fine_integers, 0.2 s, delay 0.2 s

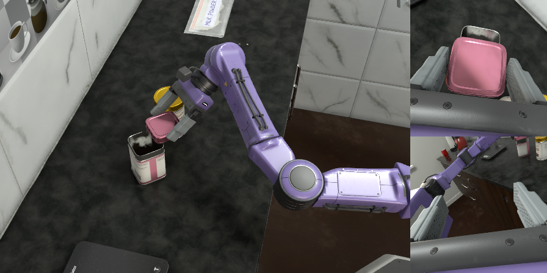R 449 -57 312, -24 96 -17, 95 20 -22, 94. L 543 639 156, 4 76 -64, 100 -5 0, 81. Camera -249 1019 1056, 58 -36 -73, -52 -86 1
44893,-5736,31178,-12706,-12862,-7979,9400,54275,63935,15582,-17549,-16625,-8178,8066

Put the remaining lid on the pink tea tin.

44905,-5721,31178,-12705,-12863,-7981,9400,54593,66875,15246,-16780,-15836,-9047,7070
